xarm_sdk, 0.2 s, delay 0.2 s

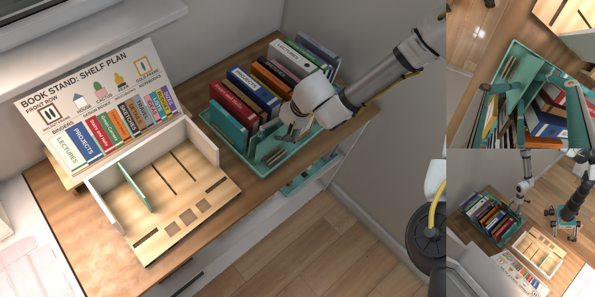R 245 -649 126, 20 -17 -96, 74 -62 26, 44, tips 0 -4 199, 35 20 200, -35 20 199. Base. Camera 318 -43 1007, 8 -51 -85, -99 -16 0
arm.set_servo_cartesian([244.6, -648.7, 125.8, 164.7, -0.1, 49.9])
arm.set_gripper_position(212)
arm.move_thumb(0.0, -4.5, 198.8)
arm.move_index(34.7, 20.1, 199.6)
arm.move_middle(-34.6, 20.2, 199.3)
base.move(0.0, 0.0, 0.0)

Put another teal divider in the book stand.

arm.set_servo_cartesian([244.9, -648.9, 125.9, 164.7, -0.1, 50.0])
arm.set_gripper_position(139)
arm.move_thumb(0.0, 7.1, 193.6)
arm.move_index(23.0, 13.7, 199.2)
arm.move_middle(-23.4, 13.3, 199.4)
base.move(0.0, -0.2, 0.0)
